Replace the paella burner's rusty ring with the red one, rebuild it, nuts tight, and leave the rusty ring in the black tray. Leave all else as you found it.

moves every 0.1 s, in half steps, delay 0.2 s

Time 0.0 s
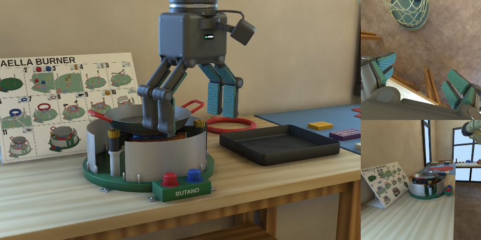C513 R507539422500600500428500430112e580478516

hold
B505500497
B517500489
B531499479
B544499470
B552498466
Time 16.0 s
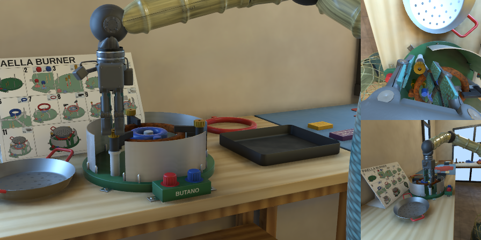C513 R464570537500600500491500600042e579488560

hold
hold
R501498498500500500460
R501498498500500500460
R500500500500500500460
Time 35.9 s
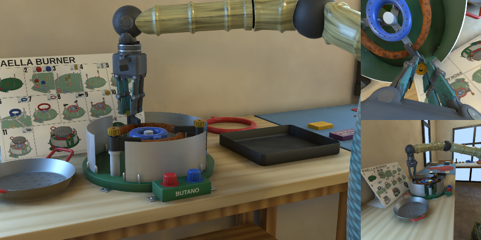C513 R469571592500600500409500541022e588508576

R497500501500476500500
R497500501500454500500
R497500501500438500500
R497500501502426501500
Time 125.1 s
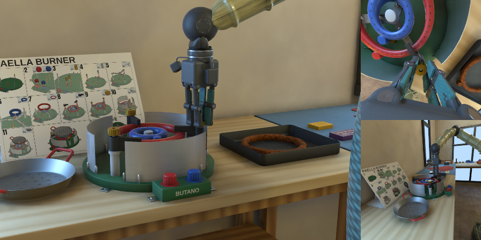C513 R515571560500600500579500561022e625467569

R500498500500522500500
R500498500500528500500
R500498500500526500500
R500500500500518500500
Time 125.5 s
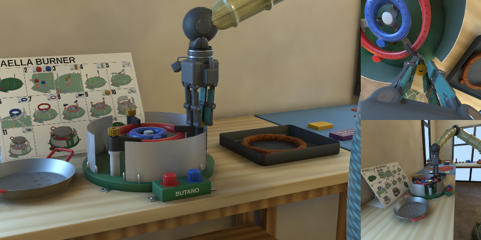C513 R515571560500600500584500554022e625465568

hold
hold
R500500500501504498511
hold
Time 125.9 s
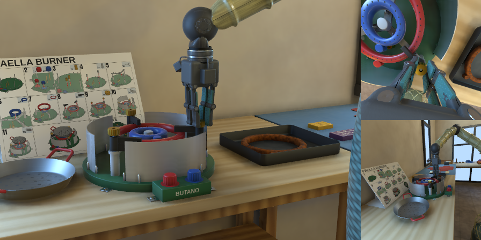C513 R515571560500600500589500546022e625465567

hold
hold
R500496500
R498480499
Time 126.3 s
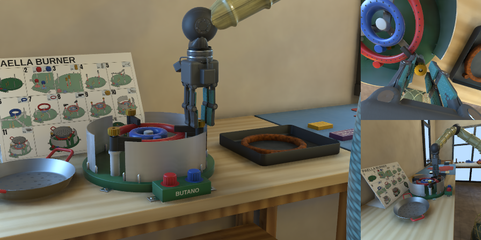C513 R515572560501600500589500545033e624464566

R499462497
R494444494500496500500
R487436490500490500500
R468450480500478500500
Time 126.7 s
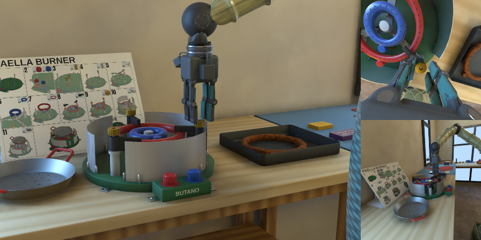C513 R515567560500600500589500545033e625463565

R448470466500464500500
R426488452500448500500
R409498442500436500500
R402502438500430500500
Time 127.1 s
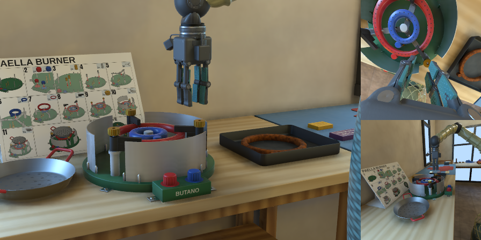C513 R507556554500600500578500563033e618463564

R400502437500430500500
R411504443499438502500
R426512452499446502500
R448530466499462502500
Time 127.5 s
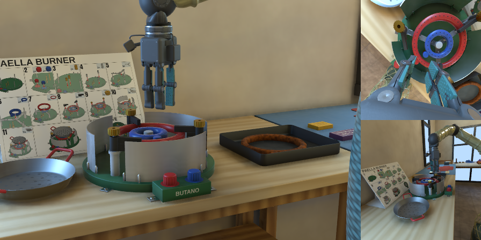C513 R486556541501600500537500593033e598471561

R469550478500476500500
R485564489e474526501
R495568497501496503500e484522505
R500556500
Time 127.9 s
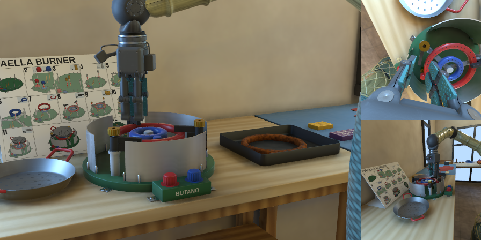C513 R476562535501600500513500599033e589477561

R502538501
R502518501
hold
hold
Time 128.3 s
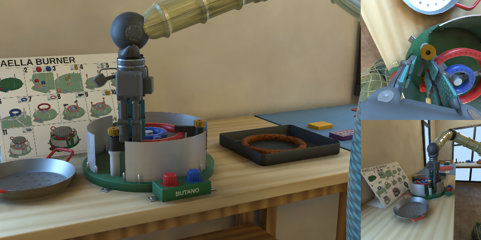C513 R475575535500600500511500599033e586482562

hold
hold
R501500498500500500467
hold
hold
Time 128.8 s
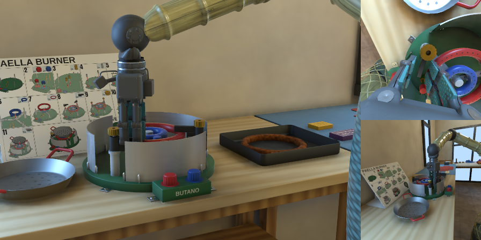C513 R476575535500600500512500599033e587482562

hold
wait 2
R500496500
R500492500
R499490502500496500500
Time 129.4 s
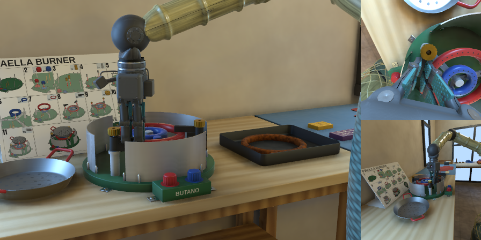C513 R476575535500600500512500599009e587482562

R500490504500490500500
R499490506500484500500
R501488507500478500500
R501488507501478503500
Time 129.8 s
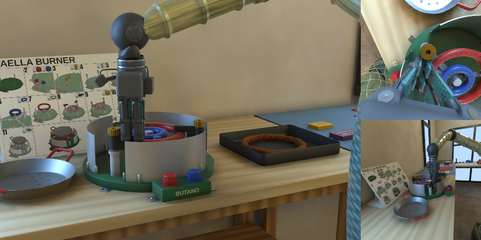C513 R476574535501600500508500600009e587482562

R499490506500480504500
R502494505501486503500
R499500502500494500500
R498500499500498500500
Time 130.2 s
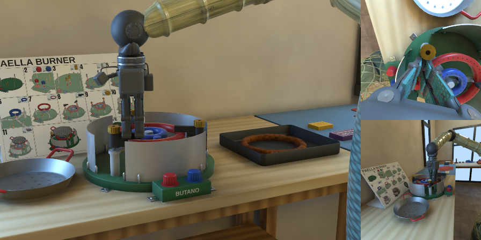C513 R476572537500600500491500600009e588484564

hold
hold
R500498504500486500500
R499498511500472500500
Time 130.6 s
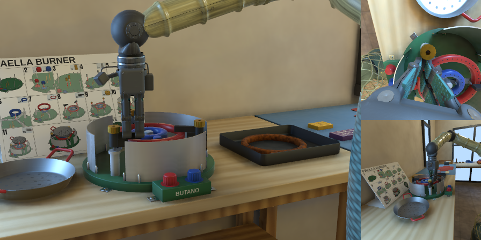C513 R476573537500600500489500599009e588484564

R497498514500466500500
R497498514500462500500
R495498513500460500500
R493498512499462502500
